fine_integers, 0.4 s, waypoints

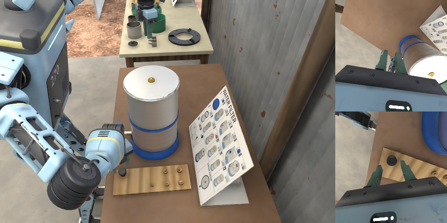R 287 -192 75, -1 1 -100, 83 56 0, 50. L 419 246 432, 0 0 -100, 43 -90 0, 20. Base. Camera 461 -796 962, 3 72 -69, 100 -5 -1
28685,-19205,7522,-14579,-27650,-93,5027,41864,24604,43177,-30612,-6908,31,1968,0,0,0

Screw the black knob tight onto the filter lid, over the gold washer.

28980,-19061,3009,-14615,-27701,-12,5027,41861,24601,43162,-30611,-6907,37,1968,24,-7,-3
